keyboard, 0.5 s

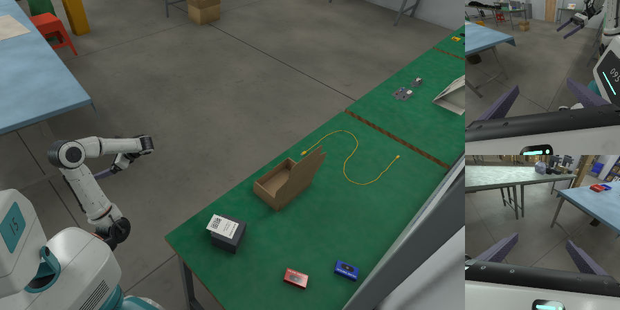R -516 984 882, -83 56 8, 6 -5 100, 128. L -803 965 420, 27 50 83, 96 -16 -21, 128. Base. Camera 2004, 3 71 70, 100 -4 0

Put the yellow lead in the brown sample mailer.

R> d1 w1 B 49 -3 -5.3
